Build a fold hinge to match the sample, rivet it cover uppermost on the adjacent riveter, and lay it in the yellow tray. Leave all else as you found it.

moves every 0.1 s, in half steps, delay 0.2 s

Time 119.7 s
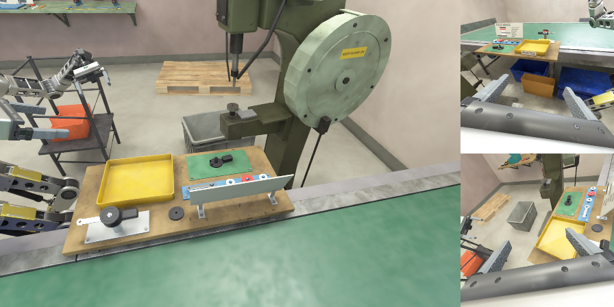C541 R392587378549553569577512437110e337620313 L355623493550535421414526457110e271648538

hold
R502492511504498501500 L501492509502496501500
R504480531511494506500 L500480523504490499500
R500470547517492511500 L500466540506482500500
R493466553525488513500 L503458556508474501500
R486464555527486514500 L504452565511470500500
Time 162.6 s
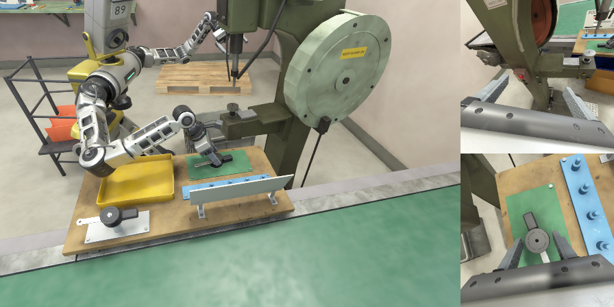C541 R491650420550586513523502403060e401627385 L509594562565548441424542451110e431622615

R502502501510484467500
R501502503511484470500
R501500503510486472500
R502498501506490477500
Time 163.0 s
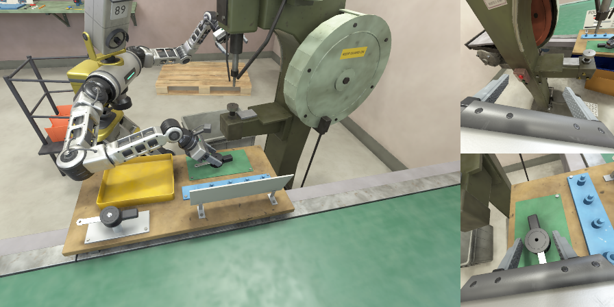C541 R491651420566570526535502406060e388626381 L509594562565548441424542451110e431622615

R502498501504492484500
R502500501503496492500
hold
hold
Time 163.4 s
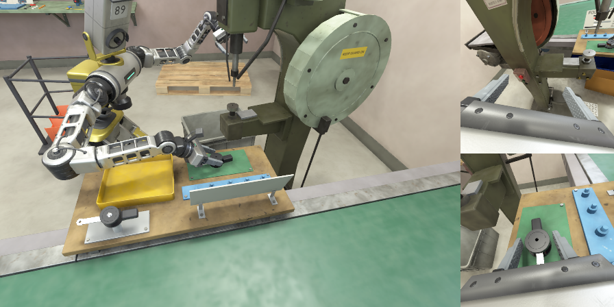C541 R491651421574557536544500410060e382623379 L509594562565548441424542451110e431622615

R500502500500500500476
hold
hold
hold
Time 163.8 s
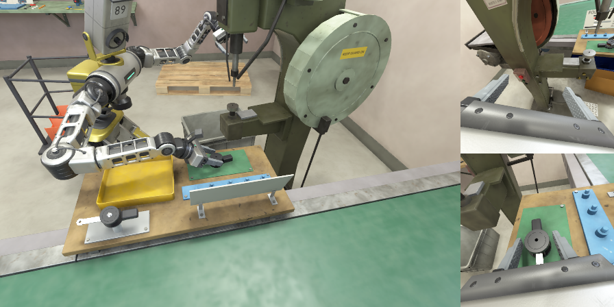C541 R491651421575556536544500410048e382623379 L509594562565548441424542451110e431622615

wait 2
R499482502
R500464506501500498500
R503446516501502498500
R506440530500506500500
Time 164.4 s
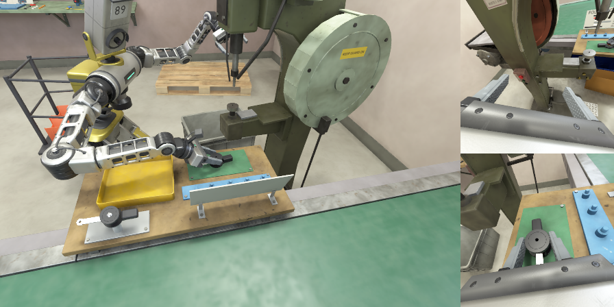C541 R491650421575556537544500410046e382623379 L509594562565548441424542451110e431622615

R510430542500510500500
R511424551501510498500
R509424557501510498500
R507430562500512500500
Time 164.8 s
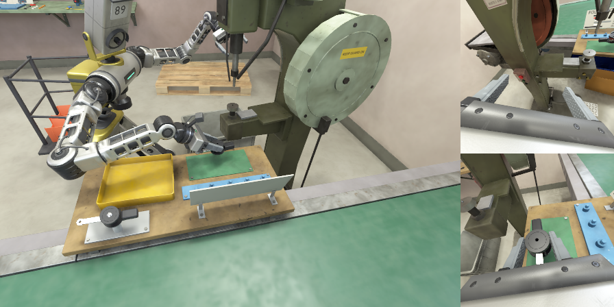C541 R493637427576555533540500408046e387624380 L509594562565548441424542451110e431622615

R504442572500512500500e576502530
R496456580500512500500
R490474586500512500500
R486488591502512501500
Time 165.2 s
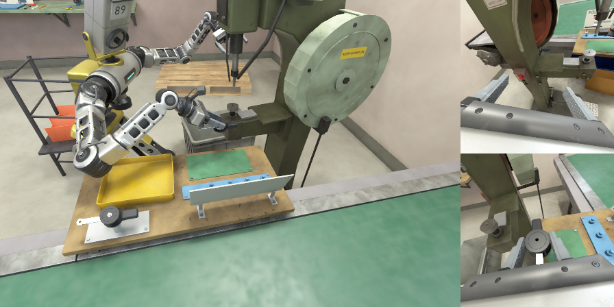C541 R494622441579555526532500405046e402626385 L509594562565548441424542451110e431622615

R483494587503510499500
R484498579500508500500
R487502559500506500500
R492502540500504500500
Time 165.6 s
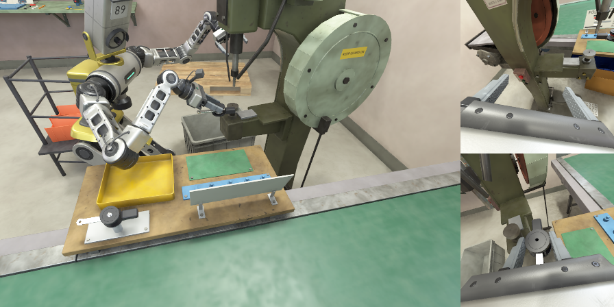C541 R491618460581555519523500403046e418627395 L509594562565548441424542451110e431622615

R497500520
hold
R500500500
hold
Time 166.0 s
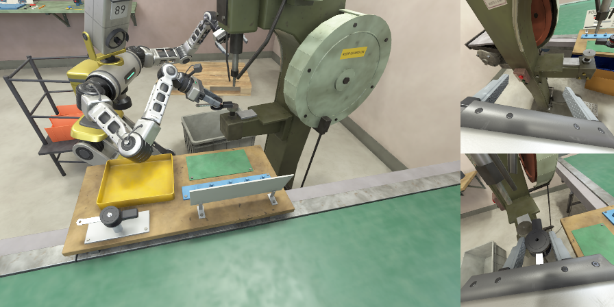C541 R489618469582555516519500402046e426627402 L509594562565548441424542451110e431622615

hold
R515502512500502500500
R531504526
R539504533
R541504534
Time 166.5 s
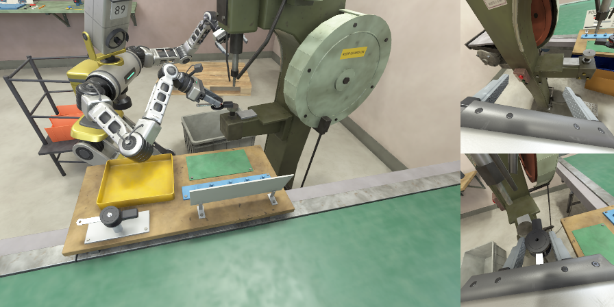C541 R491618470582555516519500402046e427627404 L509594562565548441424542451110e431622615

R543504535
R543506535
R536504530
R528506523
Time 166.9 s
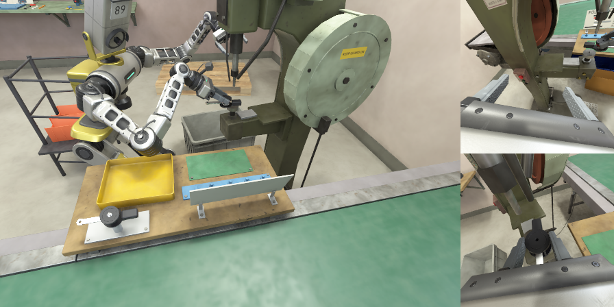C541 R500619478582555516519500402046e433627412 L509594562565548441424542451110e431622615

R517508512
R506512507
R501512503
R500510500
